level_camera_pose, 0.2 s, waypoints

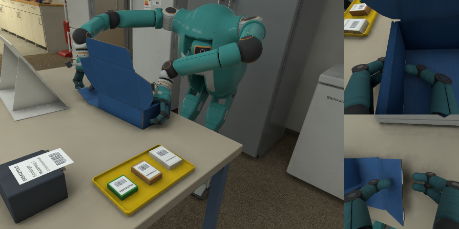R -355 416 1017, 11 95 -30, -79 27 56, 40, tips 0 -29 129, 12 28 130, -12 28 131. L -51 435 783, -28 71 -65, -80 20 56, 9, tips 0 14 128, 12 -13 132, -12 -11 130. Base. Camera 443, 3 45 89, 100 -7 0
R411604504511595470421527556040t500500500i500500500m500500500 L487609446472571435420520556009t500500500i500500500m500500500 B500500500

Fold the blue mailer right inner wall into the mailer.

R414607503511595470422527556041 L488613445471569434420520557006i500507497m500501499
